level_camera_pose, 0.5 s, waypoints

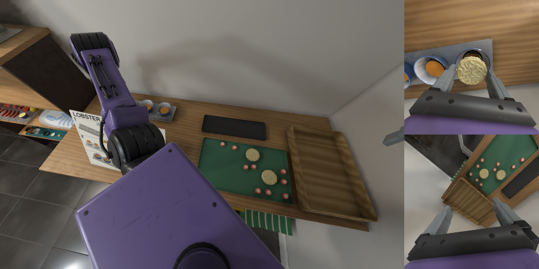R 420 239 88, 0 100 0, -66 0 75, 94. L -465 594 598, 0 100 -1, -86 1 50, 70. Base. Head 49 60. Camera 1516, 0 87 50, 100 0 0
R605560272500600500434500575094 L384649399500600499414501550070 B500500500 E500500

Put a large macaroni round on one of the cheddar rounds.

L383649400500600499413500550064 E499500
